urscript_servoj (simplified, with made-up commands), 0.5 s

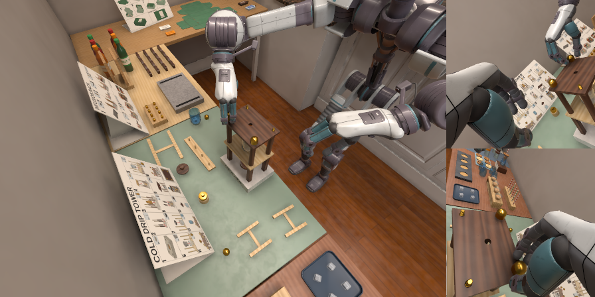R joints 93 41 -51 101 77 -78 1, 759 -107 329, 1 2 -100, 64 77 2, 29, tips 22 32 153, 34 81 154, 9 82 155. L joints 140 69 -108 123 76 -38 30, 684 195 394, 28 -19 -94, -77 54 -34, 36, tips 21 -30 153, 34 -86 155, 9 -86 154. Torso joints 469. Base. Camera 1063 317 861, -31 -49 -82, -81 58 -4
right: servoj([1.6261, 0.7195, -0.8925, 1.7671, 1.3480, -1.3628, 0.0200])
right: rq_move(193)
right: set_thumb([0.022, 0.032, 0.153])
right: set_index([0.034, 0.081, 0.154])
right: set_middle([0.009, 0.082, 0.155])
left: servoj([2.4507, 1.2091, -1.8828, 2.1536, 1.3282, -0.6625, 0.5222])
left: rq_move(178)
left: set_thumb([0.021, -0.030, 0.153])
left: set_index([0.034, -0.086, 0.155])
left: set_middle([0.009, -0.086, 0.154])
set_torso([0.469])
set_base([0.000, 0.000, 0.0000])

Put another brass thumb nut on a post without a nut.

right: servoj([1.6488, 0.7248, -0.8760, 1.7682, 1.3634, -1.3832, 0.0293])
right: rq_move(177)
right: set_thumb([0.022, 0.030, 0.153])
right: set_index([0.034, 0.086, 0.155])
right: set_middle([0.009, 0.087, 0.155])
left: servoj([2.4069, 1.1644, -1.8886, 2.1118, 1.2412, -0.6711, 0.6227])
left: rq_move(161)
left: set_thumb([0.021, -0.026, 0.153])
left: set_index([0.034, -0.090, 0.155])
left: set_middle([0.009, -0.090, 0.154])
set_base([0.000, 0.000, 0.0001])
